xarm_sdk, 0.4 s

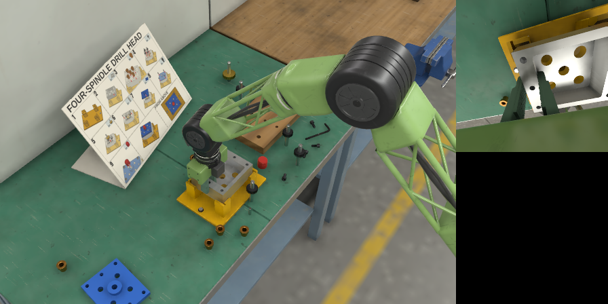R 905 -16 69, 0 -1 -100, -12 -99 1, 22. Base. Camera 426 695 1202, 33 -57 -75, -86 -51 0
arm.set_servo_cartesian([905.0, -16.0, 69.1, 179.5, -0.2, -7.1])
arm.set_gripper_position(177)
base.move(0.0, 0.0, 0.0)

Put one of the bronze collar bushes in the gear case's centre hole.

arm.set_servo_cartesian([904.6, -17.3, 68.1, 179.1, -0.6, -7.1])
arm.set_gripper_position(309)
base.move(0.0, -0.2, 0.0)
